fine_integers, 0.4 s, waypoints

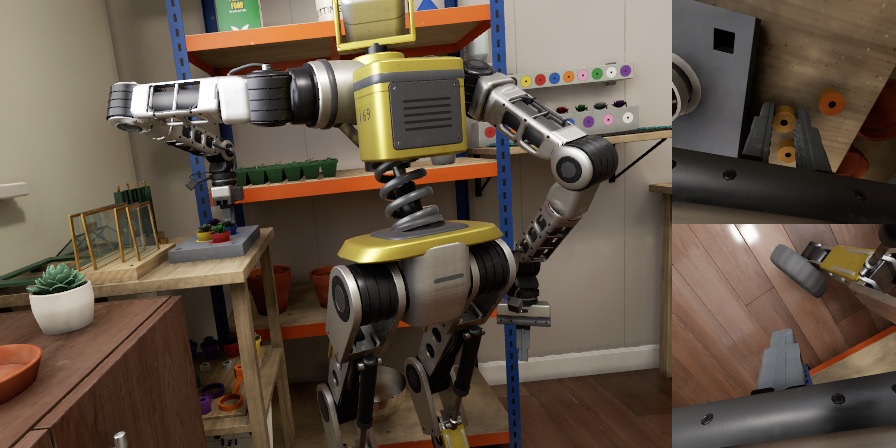R -24 -270 528, -9 11 -99, 64 77 3, 0. L 426 280 847, 0 0 -100, 94 -33 0, 21. Base. Camera -790 424 1033, 93 -34 -17, -36 -93 -10
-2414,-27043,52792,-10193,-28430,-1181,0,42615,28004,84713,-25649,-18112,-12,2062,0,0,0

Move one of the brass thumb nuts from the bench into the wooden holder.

-2429,-27049,52815,-10192,-28431,-1184,27,45416,32884,88550,-25669,-18116,-26,1018,-6,0,0
